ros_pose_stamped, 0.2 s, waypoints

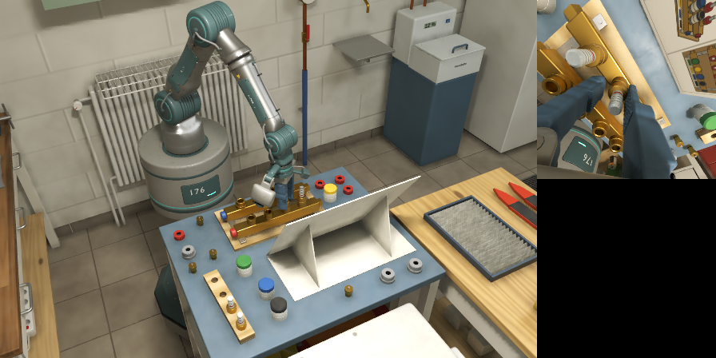R 483 178 953, 0 0 -100, 64 -77 0, 34. Base. Camera 1512 -313 1973, -72 31 -63, 43 90 -5
pose: {position: {x: 0.4830, y: 0.1778, z: 0.9526}, orientation: {x: 0.940, y: 0.341, z: 0.000, w: 0.002}}
gripper: {position: 0.0338}
base: {forward: 0.0000, left: 0.0000, turn_left: 0.000}

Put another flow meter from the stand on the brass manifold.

pose: {position: {x: 0.4832, y: 0.1789, z: 0.9523}, orientation: {x: 0.934, y: 0.358, z: 0.000, w: 0.002}}
gripper: {position: 0.0406}
base: {forward: 0.0001, left: -0.0001, turn_left: 0.000}
